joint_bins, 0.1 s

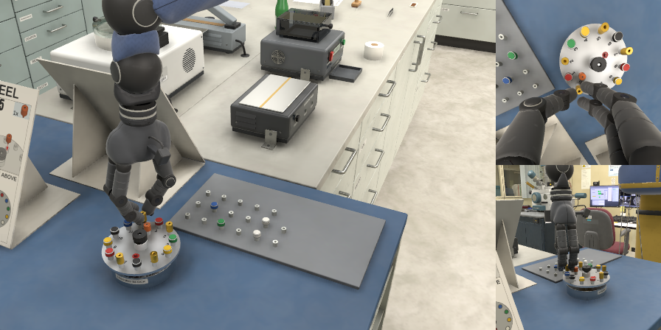R joints 83 12 -99 67 -72 -2 90, 910 28 84, 5 8 -100, 57 82 9, 2, tips 0 -13 177, 15 13 178, -15 9 177. Torso joints 873. Base. Camera 490 667 659, 27 -79 -55, -95 -32 0

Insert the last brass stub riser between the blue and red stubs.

128 128 128 128 128 128 128 0 128 128 128 128 128 128 128 128 128 128 128 128 128
